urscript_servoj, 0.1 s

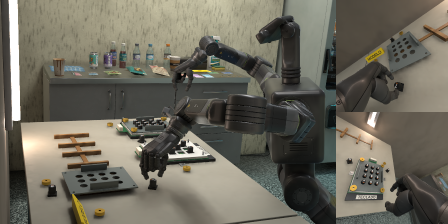R joints 142 80 -110 115 -94 78 -144, 450 -370 187, 0 0 -100, 100 0 0, 18, tips 15 24 124, 16 70 125, 6 44 74, -10 40 66, -22 39 60. L joints 127 60 -122 127 62 -86 108, 455 301 47, 0 0 -100, -76 -65 0, 18, tips 15 -24 124, 16 -70 125, 6 -43 74, -10 -41 66, -22 -39 60. Torso joints 207. Base. Camera 273 1536 568, 12 -96 -25, -99 -14 6
servoj([2.4842, 1.3912, -1.9184, 2.0118, -1.6365, 1.3675, -2.5208]) # right
rq_move(207) # right
set_thumb([0.015, 0.024, 0.124]) # right
set_index([0.016, 0.070, 0.125]) # right
set_middle([0.006, 0.044, 0.074]) # right
set_ring([-0.010, 0.040, 0.066]) # right
set_little([-0.022, 0.039, 0.060]) # right
servoj([2.2125, 1.0394, -2.1326, 2.2132, 1.0785, -1.5061, 1.8867]) # left
rq_move(207) # left
set_thumb([0.015, -0.024, 0.124]) # left
set_index([0.016, -0.070, 0.125]) # left
set_middle([0.006, -0.043, 0.074]) # left
set_ring([-0.010, -0.041, 0.066]) # left
set_little([-0.022, -0.039, 0.060]) # left
set_torso([0.207])
set_base([0.000, 0.000, 0.0000])

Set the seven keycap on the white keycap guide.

set_index([0.015, 0.070, 0.125]) # right
set_ring([-0.010, 0.041, 0.066]) # right
set_little([-0.021, 0.039, 0.060]) # right
servoj([2.1774, 1.0362, -2.1434, 2.2149, 1.0419, -1.4912, 1.9107]) # left
rq_move(233) # left
set_thumb([0.015, -0.030, 0.124]) # left
set_index([0.015, -0.064, 0.125]) # left
set_middle([0.006, -0.044, 0.074]) # left
